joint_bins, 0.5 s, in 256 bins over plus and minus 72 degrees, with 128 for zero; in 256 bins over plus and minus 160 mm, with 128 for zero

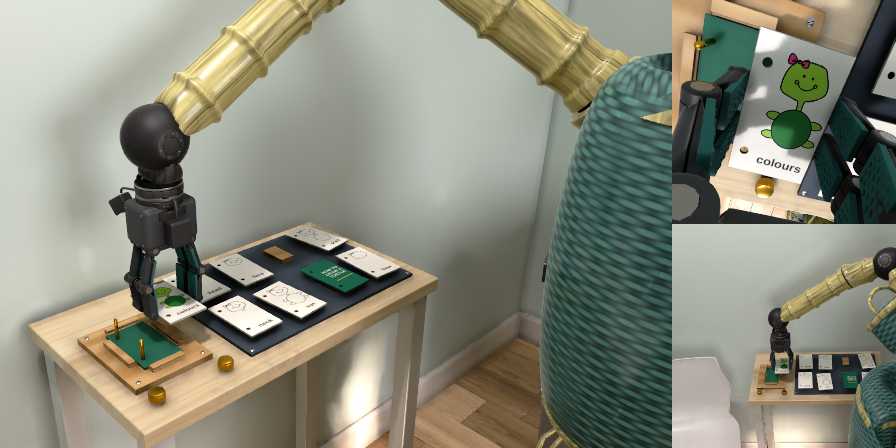R joints 127 -4 50 92 -45 -56 86, 684 211 66, 1 0 -100, -33 -94 0, 59. Torso joints 451. Camera 119 872 551, 38 -83 -40, -90 -43 3

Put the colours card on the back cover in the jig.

127 124 129 124 130 127 128 113 128
